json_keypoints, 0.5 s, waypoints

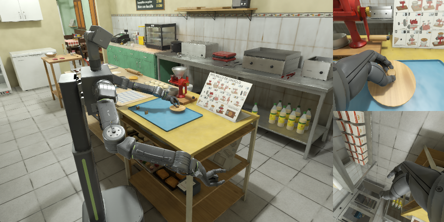R 466 -719 123, 99 -17 0, 0 1 -100, 27, tips 12 12 105, 12 66 106, 6 37 63, -8 34 55, -18 33 50. L 640 207 48, 38 -51 -77, -80 -60 0, 16, tips 13 -24 104, 21 -52 105, 6 -53 105, -8 -34 49, -18 -33 44. Base. Camera 19 -1322 765, 30 86 -42, 94 -34 -3
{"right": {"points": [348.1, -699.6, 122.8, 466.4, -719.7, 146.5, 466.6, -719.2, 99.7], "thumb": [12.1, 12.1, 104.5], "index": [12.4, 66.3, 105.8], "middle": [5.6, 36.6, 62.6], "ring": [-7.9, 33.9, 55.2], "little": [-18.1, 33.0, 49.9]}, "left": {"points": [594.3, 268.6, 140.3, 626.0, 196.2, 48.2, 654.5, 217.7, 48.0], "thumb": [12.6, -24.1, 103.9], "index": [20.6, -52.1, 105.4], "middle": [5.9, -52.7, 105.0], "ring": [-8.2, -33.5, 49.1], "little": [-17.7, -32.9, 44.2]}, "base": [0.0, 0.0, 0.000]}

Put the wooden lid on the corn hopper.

{"right": {"points": [347.8, -699.5, 122.8, 466.1, -719.6, 146.6, 466.3, -719.2, 99.7], "thumb": [12.1, 11.9, 104.5], "index": [12.4, 66.5, 105.9], "middle": [5.6, 36.6, 62.7], "ring": [-8.0, 34.0, 55.2], "little": [-17.8, 33.0, 49.1]}, "left": {"points": [594.5, 269.2, 179.6, 632.0, 201.2, 87.5, 648.7, 213.8, 87.4], "thumb": [15.8, -48.5, 94.2], "index": [18.2, -38.1, 100.2], "middle": [4.9, -40.5, 99.5], "ring": [-8.2, -34.4, 47.7], "little": [-17.6, -33.7, 43.6]}}
